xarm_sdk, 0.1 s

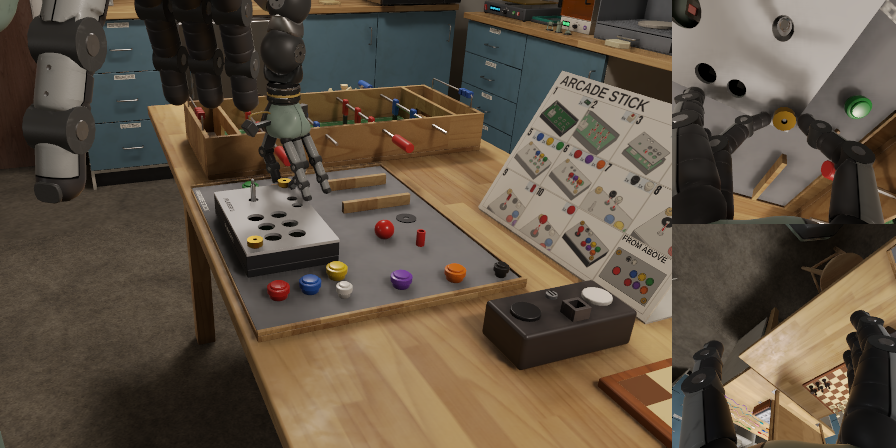R 493 -265 417, 0 0 -100, 0 100 0, 126, tips 0 -75 145, 23 74 147, 0 74 147, -23 74 147. L 317 492 75, 0 1 -100, -86 50 1, 27, tips 0 24 144, 23 -84 143, 0 -21 146, -23 -87 141. Base. Camera 655 -545 507, -20 88 -44, 97 23 2
right.set_servo_cartesian([492.8, -264.5, 417.4, -179.9, -0.1, 180.0])
right.set_gripper_position(850)
right.move_thumb(0.0, -75.3, 145.1)
right.move_index(23.0, 73.6, 146.7)
right.move_middle(0.0, 73.6, 146.7)
right.move_ring(-23.0, 73.6, 146.7)
left.set_servo_cartesian([317.1, 491.5, 74.9, 179.7, 0.2, -120.2])
left.set_gripper_position(181)
left.move_thumb(0.0, 23.5, 144.2)
left.move_index(23.0, -83.8, 142.9)
left.move_middle(0.0, -21.1, 145.7)
left.move_ring(-23.0, -86.8, 141.4)
base.move(0.0, 0.0, 0.0)

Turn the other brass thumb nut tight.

right.set_servo_cartesian([492.8, -264.5, 417.4, -180.0, 0.0, 180.0])
left.set_servo_cartesian([316.0, 492.7, 88.8, 179.7, 0.2, -120.2])
left.set_gripper_position(288)
left.move_thumb(0.0, 30.5, 145.2)
left.move_index(23.0, -94.8, 135.8)
left.move_middle(0.0, -29.1, 146.7)
left.move_ring(-23.0, -97.0, 133.9)
base.move(0.1, 0.0, 0.0)
